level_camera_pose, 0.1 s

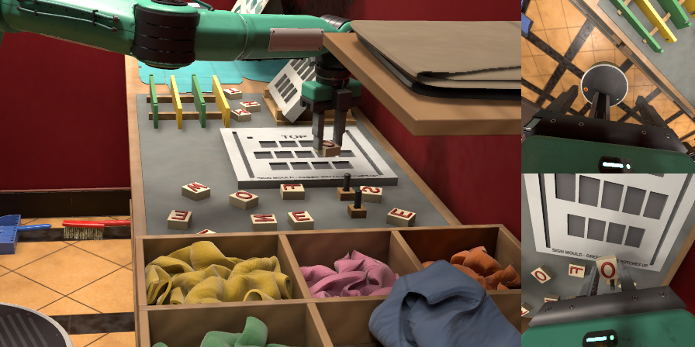R 153 538 1554, 0 100 0, 87 0 49, 35. L -417 352 1939, 0 100 0, 64 0 -77, 110. Base. Camera 636, 1 37 93, 100 -4 0
R538635638500600500587500549035 L396588735500600500564500423110 B500500500

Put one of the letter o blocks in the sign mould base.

R538637648499600500596501527000
